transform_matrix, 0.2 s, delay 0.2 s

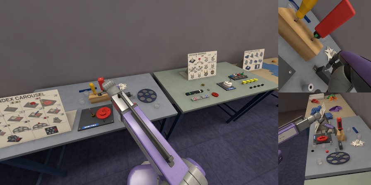R 621 314 91, 4 -20 -98, 98 21 0, 35, tips 15 9 115, 15 83 112, 6 36 87, -9 31 78, -18 32 70. Base. Camera 39 166 644, 74 -6 -67, -8 -100 0
matrix: -0.206 0.978 0.038 0.621 0.958 0.210 -0.197 0.314 -0.200 -0.004 -0.980 0.091; gripper: 0.035; thumb: 0.015 0.009 0.115; index: 0.015 0.083 0.112; middle: 0.006 0.036 0.087; ring: -0.009 0.031 0.078; little: -0.018 0.032 0.070
base: 0.000 0.000 0.000

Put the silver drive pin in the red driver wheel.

matrix: -0.254 0.965 0.072 0.663 0.927 0.264 -0.268 0.280 -0.277 -0.001 -0.961 0.091; gripper: 0.024; thumb: 0.017 0.017 0.106; index: 0.017 0.075 0.105
